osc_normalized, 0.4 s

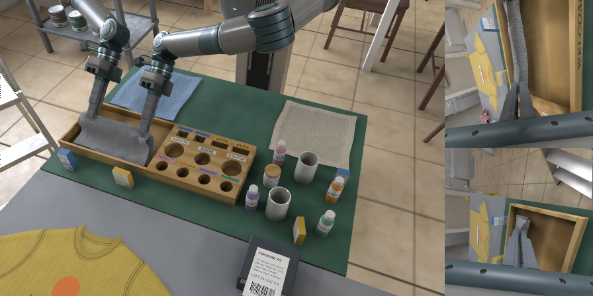R 675 -324 840, 76 3 -65, -65 -2 -76, 5. L 670 -143 841, 76 3 -65, -65 -2 -76, 4. Camera 1239 329 1579, -61 -24 -76, -38 92 2

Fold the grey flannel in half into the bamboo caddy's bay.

[-0.097, -0.003, -0.102, 0.000, 0.000, 0.000, 0.93, -0.096, -0.002, -0.104, 0.000, 0.000, 0.000, 0.93]
